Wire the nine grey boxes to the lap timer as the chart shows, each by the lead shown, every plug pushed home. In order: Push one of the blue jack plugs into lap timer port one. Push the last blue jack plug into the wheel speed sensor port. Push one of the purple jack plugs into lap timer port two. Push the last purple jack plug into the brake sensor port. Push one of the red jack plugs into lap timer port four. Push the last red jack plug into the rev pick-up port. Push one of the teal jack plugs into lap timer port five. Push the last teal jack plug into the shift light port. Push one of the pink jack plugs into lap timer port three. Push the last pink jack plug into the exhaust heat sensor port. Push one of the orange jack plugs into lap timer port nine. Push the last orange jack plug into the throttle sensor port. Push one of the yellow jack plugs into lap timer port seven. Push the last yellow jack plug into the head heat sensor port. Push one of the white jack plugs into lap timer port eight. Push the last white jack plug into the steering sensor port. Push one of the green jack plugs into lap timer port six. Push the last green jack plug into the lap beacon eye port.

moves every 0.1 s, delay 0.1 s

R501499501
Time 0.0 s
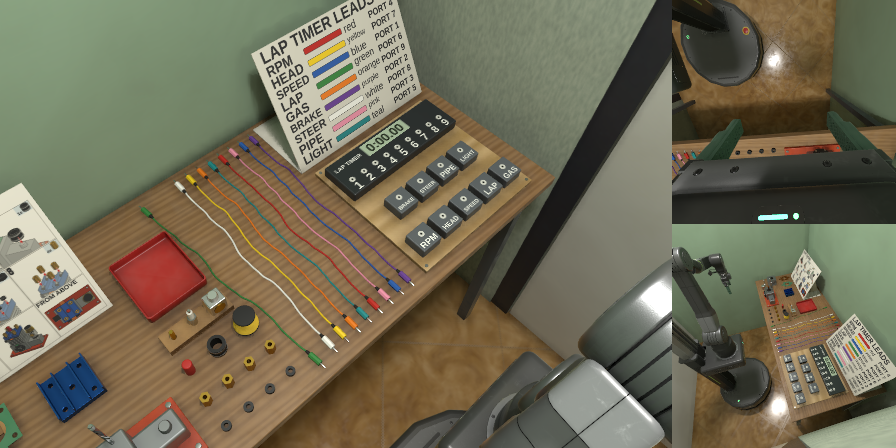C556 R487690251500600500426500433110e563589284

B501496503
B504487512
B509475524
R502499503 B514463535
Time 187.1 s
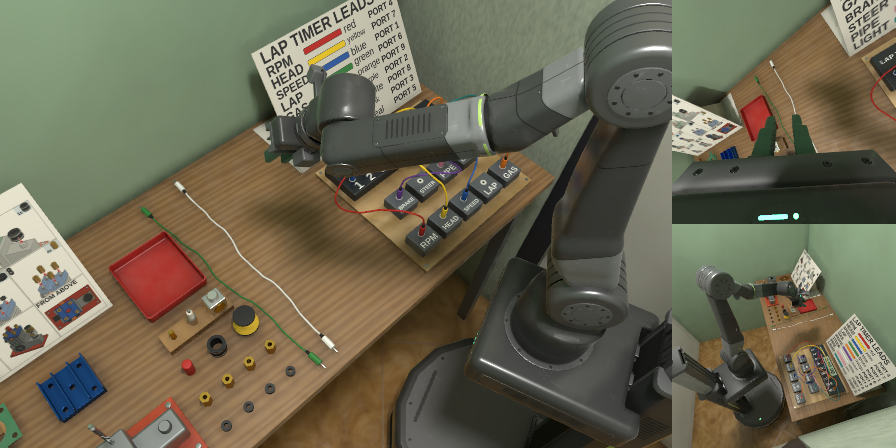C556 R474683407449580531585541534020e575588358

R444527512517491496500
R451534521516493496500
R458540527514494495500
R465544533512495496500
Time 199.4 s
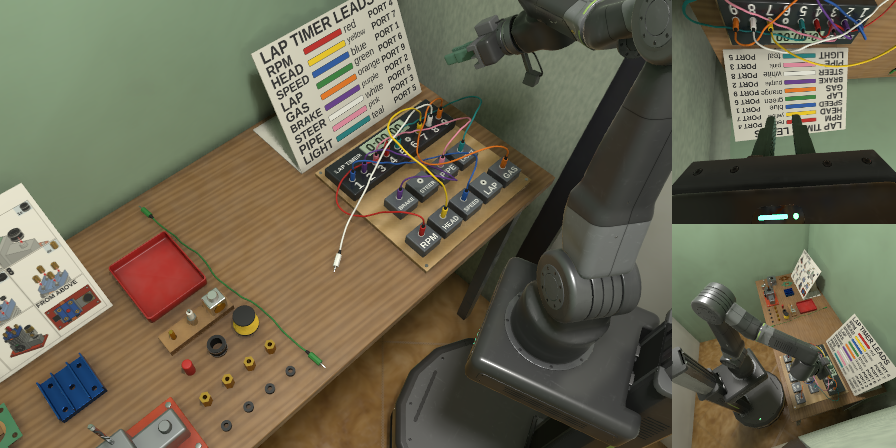C556 R561682474439567542437491423020e599587376

R463494450478503510500
R462499449476503508500
R462501449475503506500
R462502449474503504500
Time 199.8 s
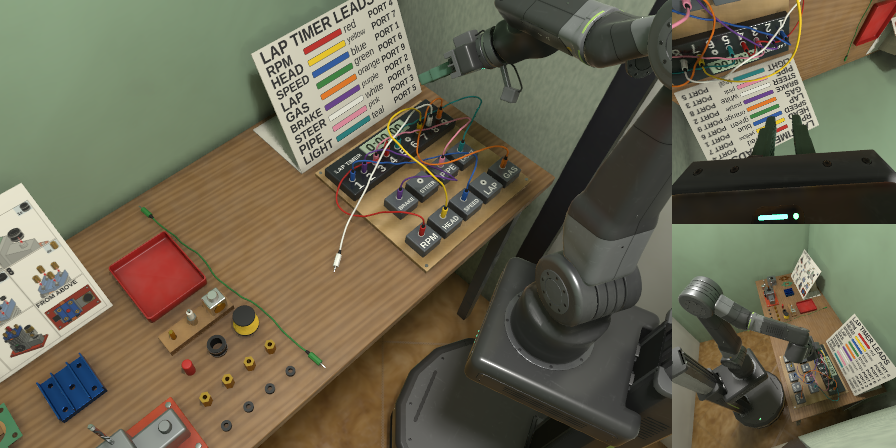C556 R545680452432569523436458436020e599585364

R461503449473502502500
R461503449473501499500
R462503450474501497500
R462504450474500494500
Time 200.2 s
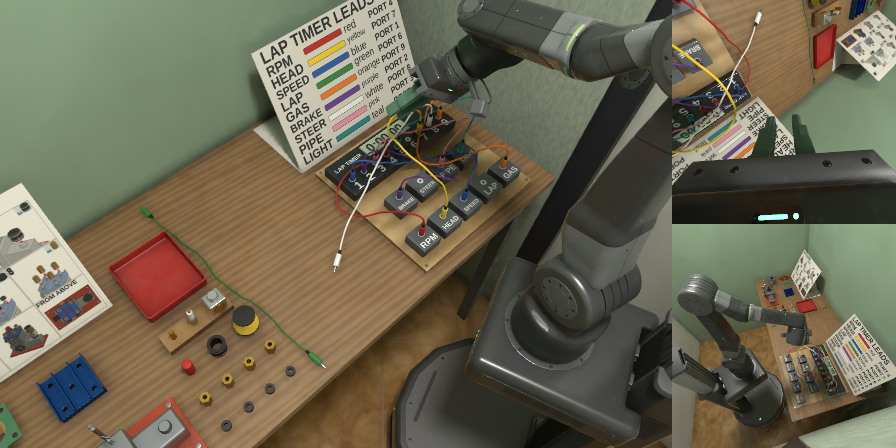C556 R528681430432573497434436460020e598585360

R463509450474500492500
R464520453474500488500
R468531458474501484500
R476545468474504480500
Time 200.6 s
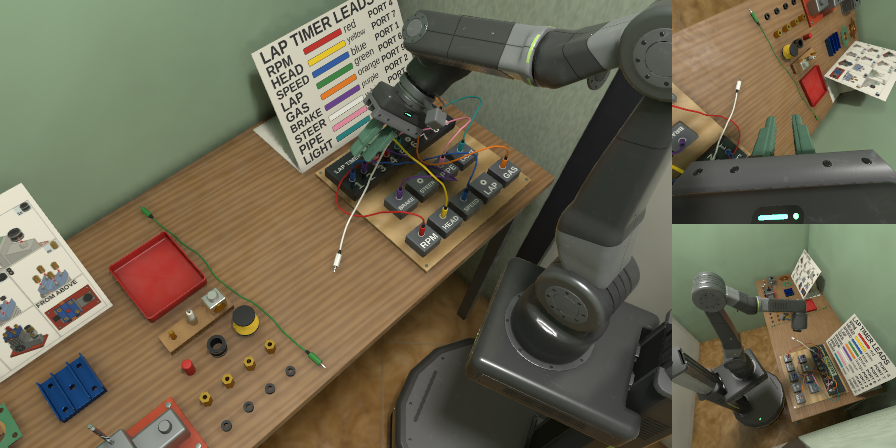C556 R512687408444576468423438487020e591586364

R484555478475506477500
R491561489477508477500
R497562495479509477500
R500562498483508479500
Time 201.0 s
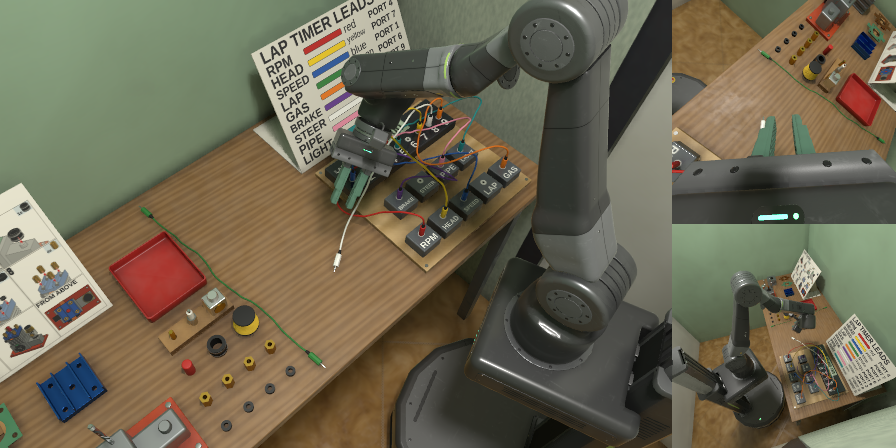C556 R506708401463577447408463511020e568595381

R500561499487505483500
R501554499490503488500
R502546499493501492500
R501534499496500495500
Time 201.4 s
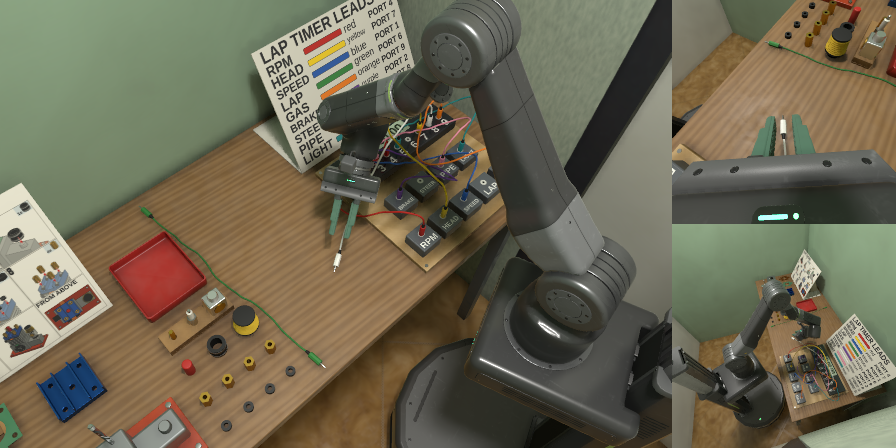C556 R506735400479571433403494524020e547613399

R500524499498500497500
R501512499
hold
hold
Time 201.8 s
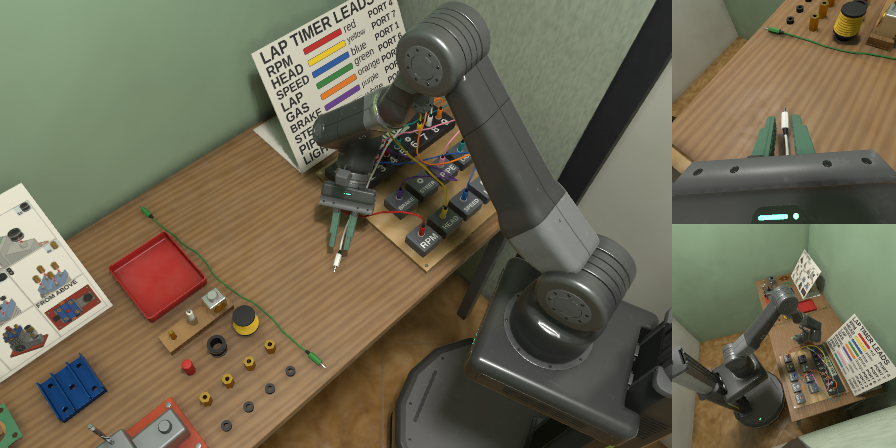C556 R506746400482569430403500524020e541622405

hold
R499507496
R499515493500501500500
R499517492
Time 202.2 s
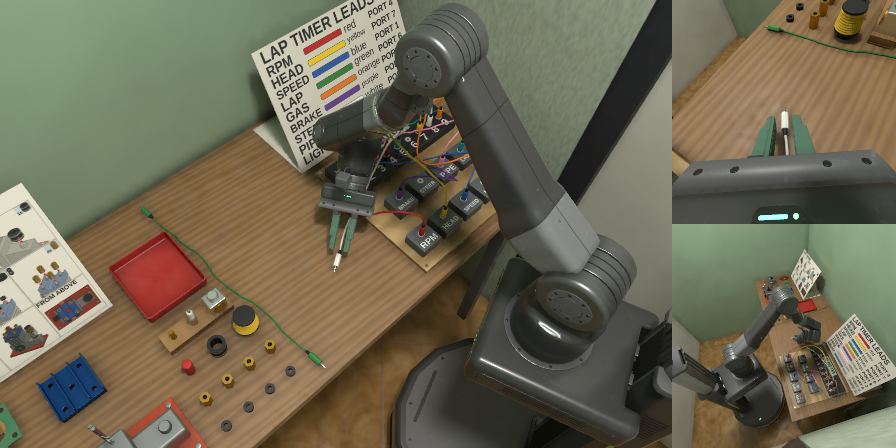C556 R506749399482569430403500525020e540623405

R499515493
R500511494
R500507497
hold
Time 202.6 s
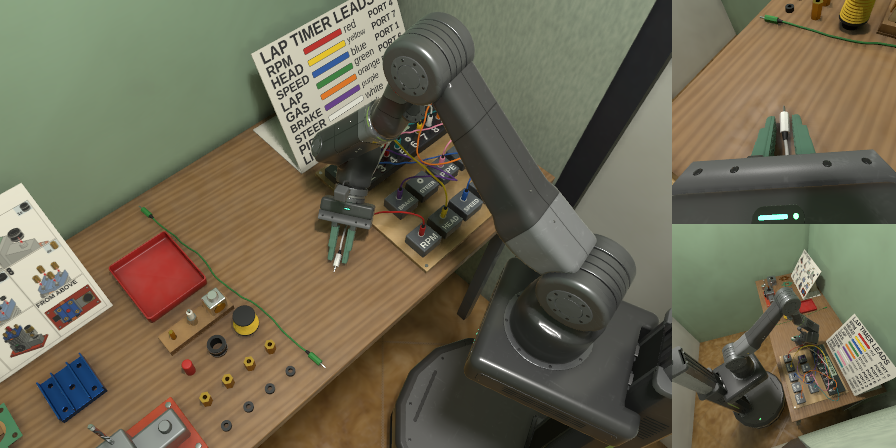C556 R505755397482569430403500525020e536628406

R500501499
hold
hold
R500501499500500500480
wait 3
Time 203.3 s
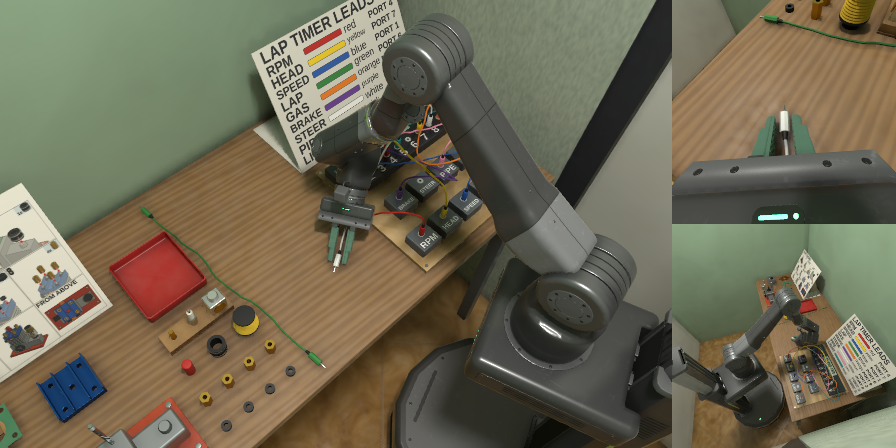C556 R505755397482569430403500525020e536628406

hold
hold
hold
hold
R501490499501500501500
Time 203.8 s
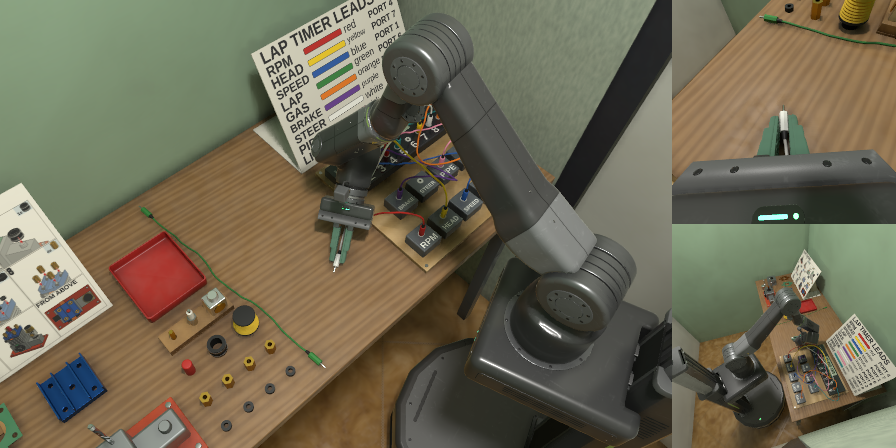C556 R505755397482569430403500525011e536628406

R501477499503500504500
R501463499506498509500
R501453499509495514500
R502448501514492521500
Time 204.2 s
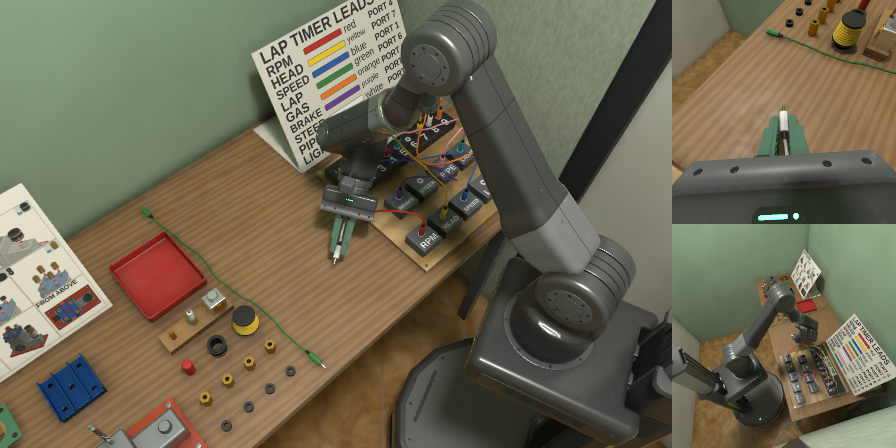C556 R505743397476571434403489523011e542619402

R505447503518489526500
R510450507521488527500
R514456512522489527500
R519462517524491525500
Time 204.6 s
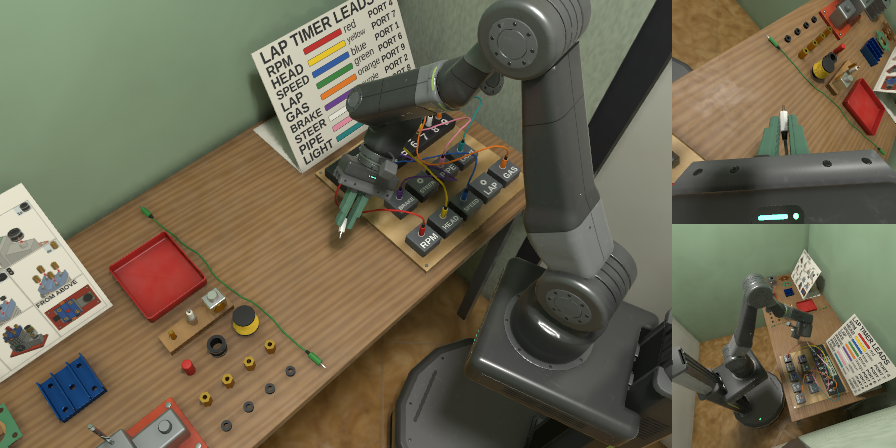C556 R508720399456575450414449498011e562600388

R524468521527492522500
R529475523528492519500
R531481526529493516500
R532487528530494512500
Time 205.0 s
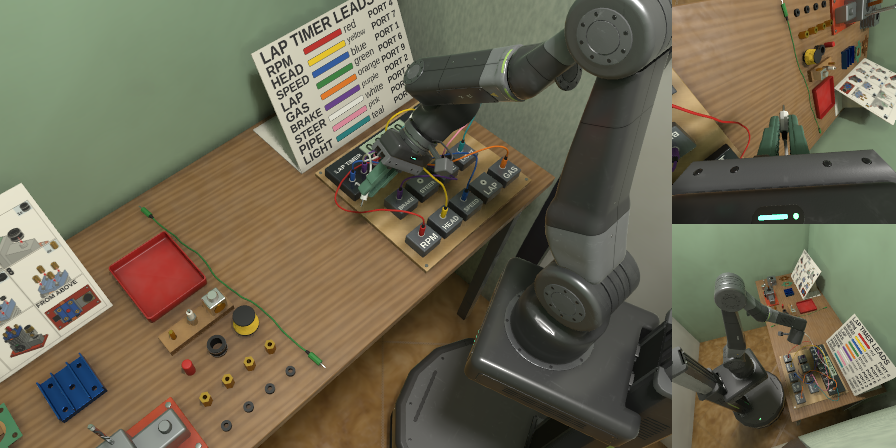C556 R518708408439573471434432467011e582589377

R532491528530494509500
R533493528531494506500
R533494528532495502500
R534496529531495499500
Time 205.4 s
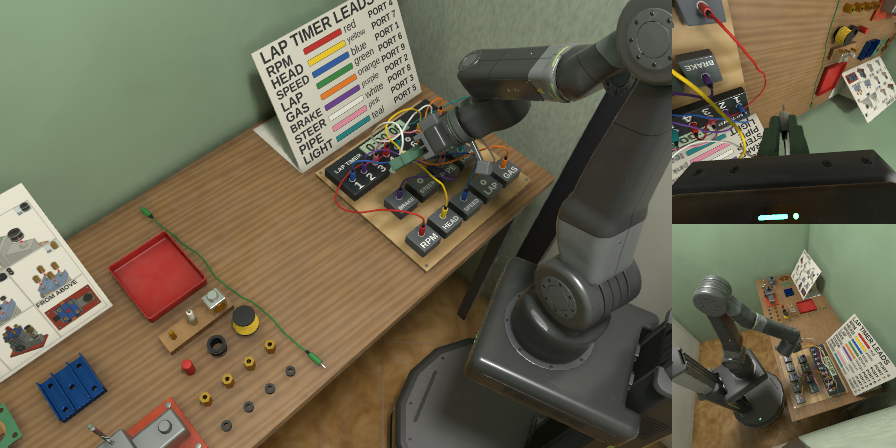C556 R534703422428570502450450429011e593586370

R535500531530495496500
R534510533527495492500
R531523533523493489500
R521539528516490488500
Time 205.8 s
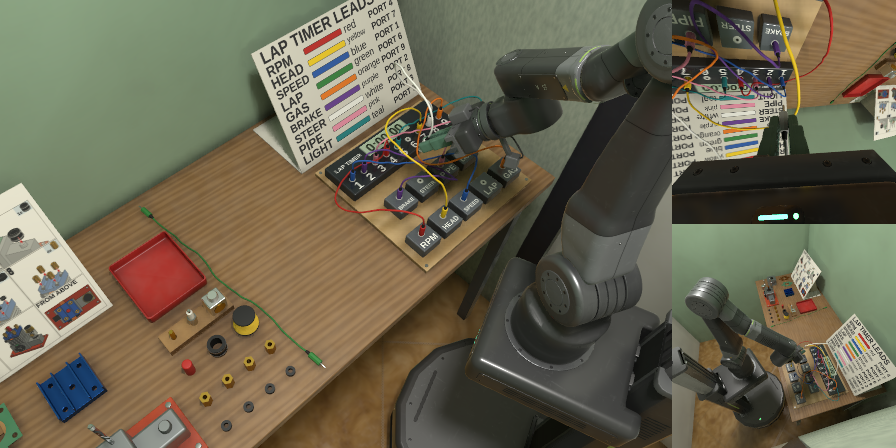C556 R548704434431569524454484413011e598586369

R511552521510488487500
R503553512502491490500
R498546506496495494500
R497535502495498496500
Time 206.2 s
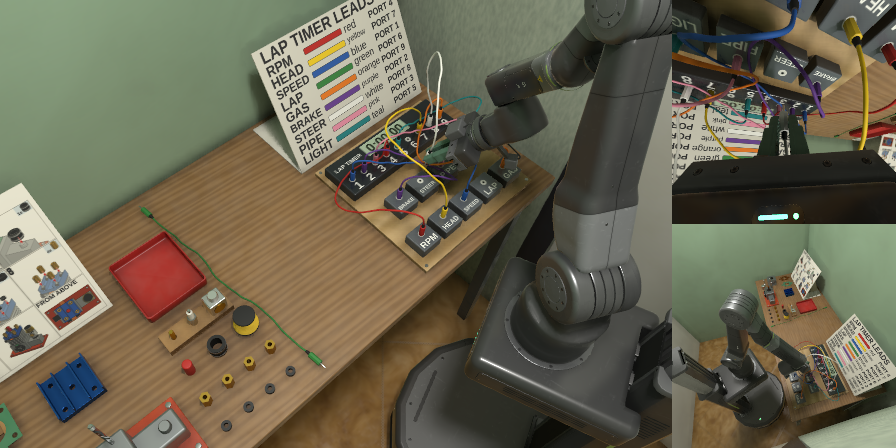C556 R554727445440576524468504405011e593593393

R498524501496499498500
R499512499497500499500
hold
hold
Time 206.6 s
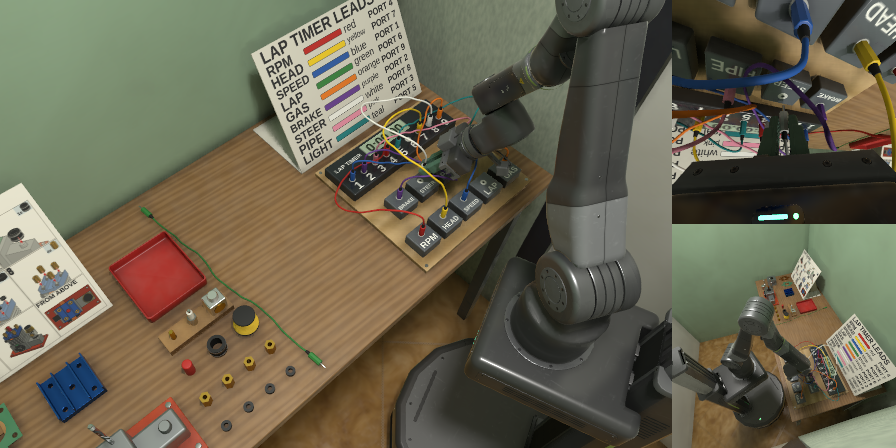C556 R553736445442579518469500405011e589600405

hold
hold
R500500499
R500503499
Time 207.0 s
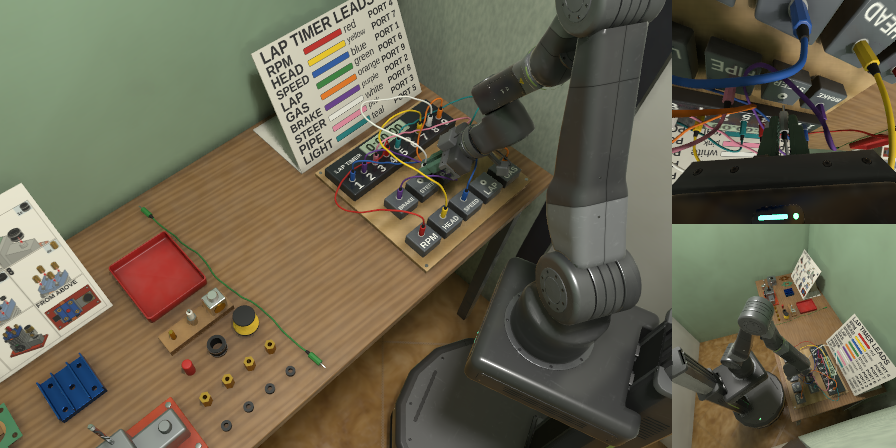C556 R553736445442579519469500405011e589600405

R500505499
R500505499
R500505499
R500505499
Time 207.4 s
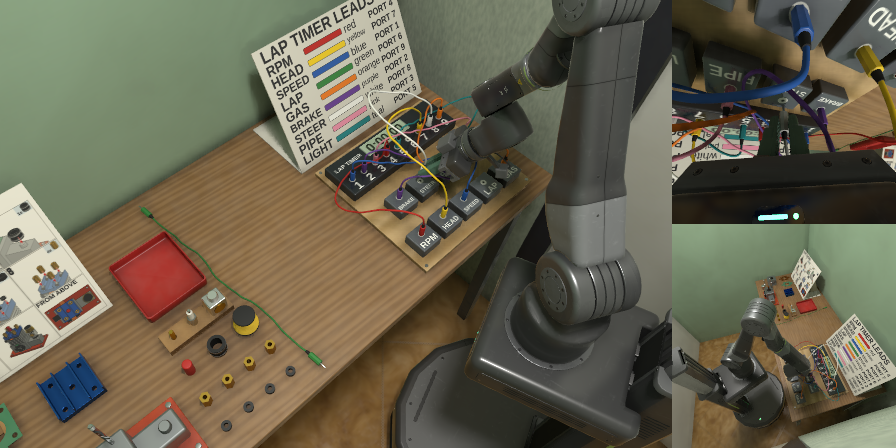C556 R553739445442579518469500405011e589601407

R500504499
R500504499
R500505499
R500507499
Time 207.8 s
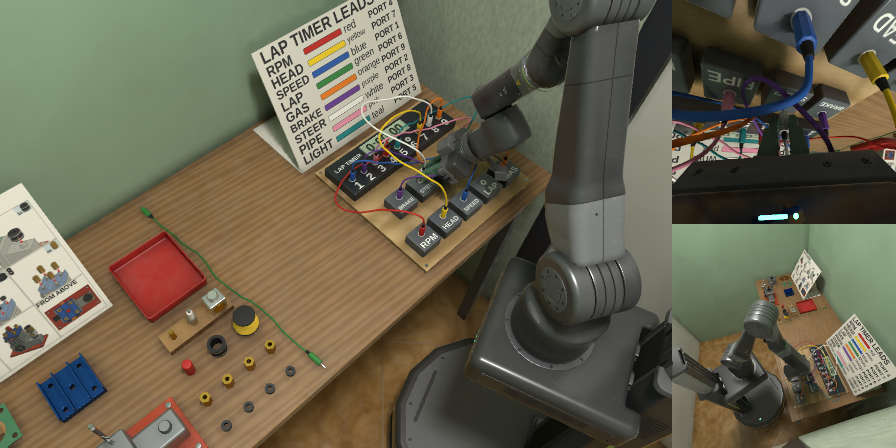C556 R553740445442579519469500405011e589602410

R499507499
R499506499
R499507499
R499508499
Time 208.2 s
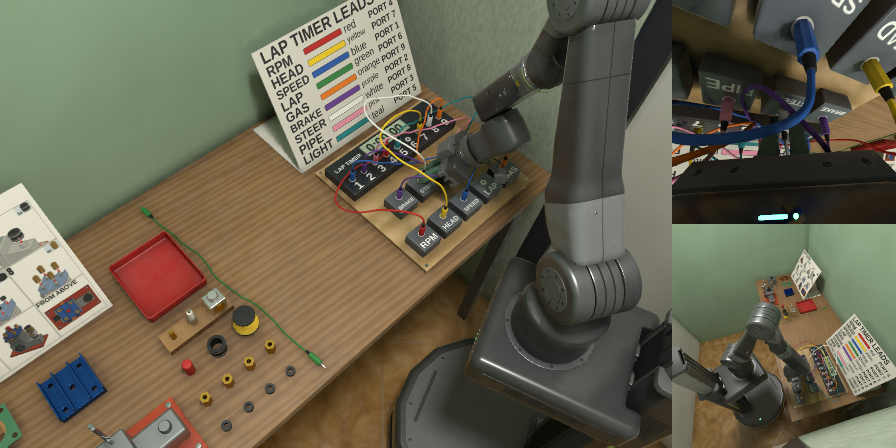C556 R553742445442579519469500405011e589604412

R499508499
hold
R500500499500500500500
hold
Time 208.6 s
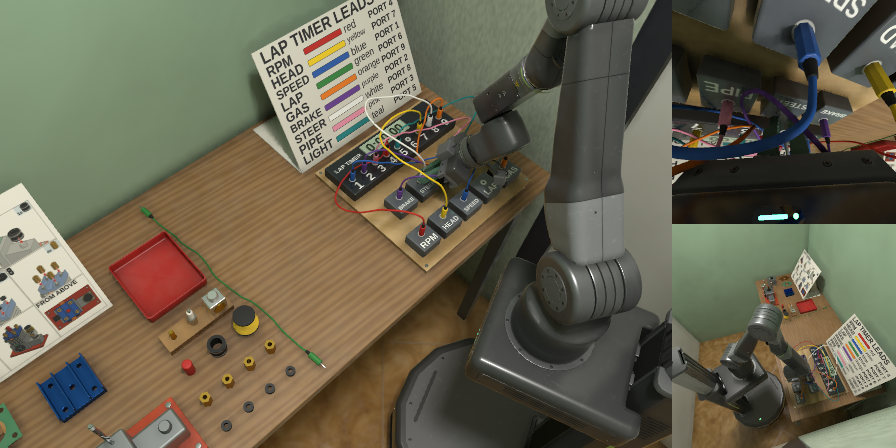C556 R553743445441579519469500405011e589605413

hold
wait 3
R499500499500500499515
R499500499500500499512
hold
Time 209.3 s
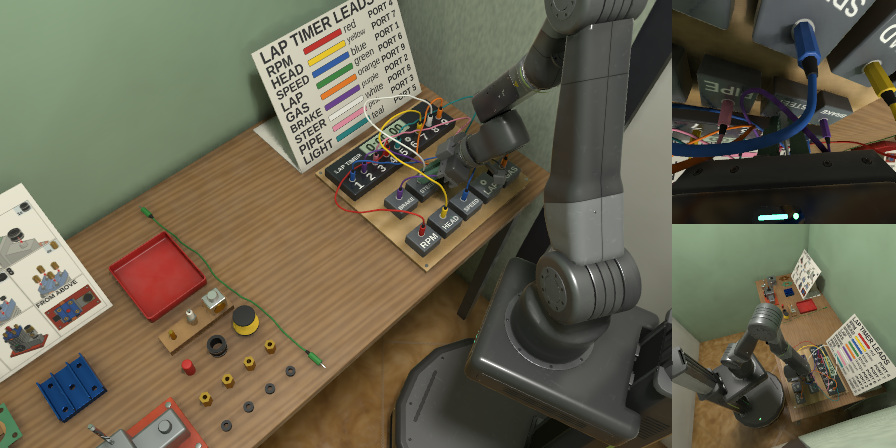C556 R553743445442579519469500405011e588605413

hold
hold
hold
hold
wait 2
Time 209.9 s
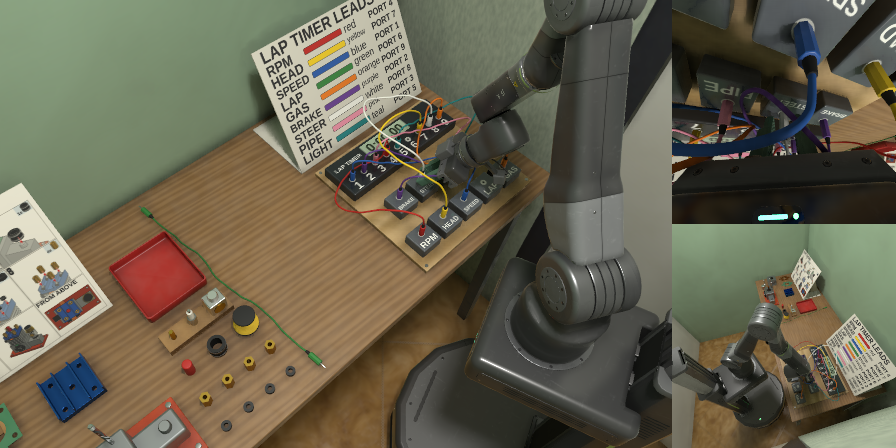C556 R553743445442580519469500405023e588605413

hold
R501498499
R504494498499500498500
R508488496499500496500
